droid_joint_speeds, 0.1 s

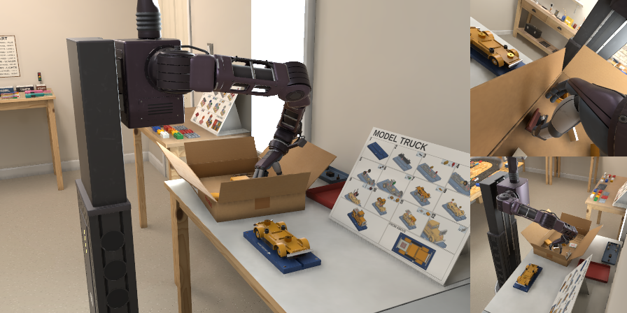R joints 86 8 -130 78 125 -78 -124, 381 -63 78, 1 -21 -98, -100 -6 0, 56, tips 13 5 105, 20 73 105, 5 73 105, -8 34 55, -18 33 50. Torso joints 747. Base. Camera -273 -1261 575, 39 88 -28, 91 -41 -1

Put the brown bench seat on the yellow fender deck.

[-0.26, -0.08, -0.01, -0.30, -0.10, 0.03, -0.11, 0.31, 0.000, 0.000, 0.000, 0.000, 0.000, 0.000, 0.000, 0.000, 0.000, 0.000, 0.000, 0.000, 0.000, 0.000, 0.000, 0.000, 0.000, 0.000, 0.00]
